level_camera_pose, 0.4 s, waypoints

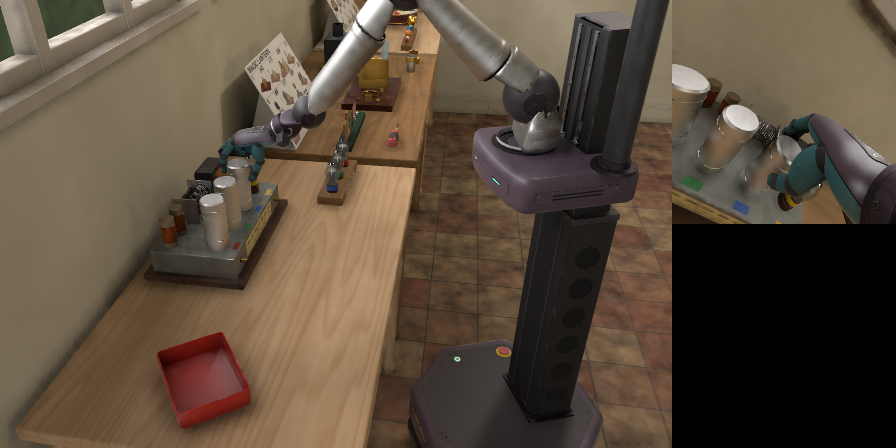R -251 667 1327, -35 94 6, -92 -35 15, 50, tips 15 13 125, 24 78 125, 6 78 126, -10 40 60, -21 40 54. Base. Camera 1641, -1 53 85, 100 2 0
R437667582465594506408465515050t500500500i500500500m500500500r500500500l500500500 B500500500

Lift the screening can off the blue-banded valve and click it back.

R437652582468595505407468516035t503534492i498483497m500484495r500501497l500501498
